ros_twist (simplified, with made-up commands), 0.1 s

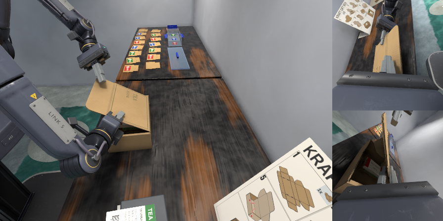R 548 -66 917, 28 94 -19, 53 1 85, 8. L 484 59 997, 30 -73 -61, -87 4 -48, 0. Base. Camera 664 -554 1307, 7 79 -61, 99 -11 -2

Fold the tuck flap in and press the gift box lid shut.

right_twist: {linear: {x: 0.002, y: -0.004, z: -0.001}, angular: {x: 0.00, y: 0.00, z: 0.00}}
right_gripper: {position: 0.000}
left_twist: {linear: {x: -0.016, y: -0.187, z: -0.023}, angular: {x: 0.27, y: 0.43, z: 0.27}}
left_gripper: {position: 0.000}
cmd_vel: {linear: {x: 0.000, y: 0.000}, angular: {z: 0.00}}
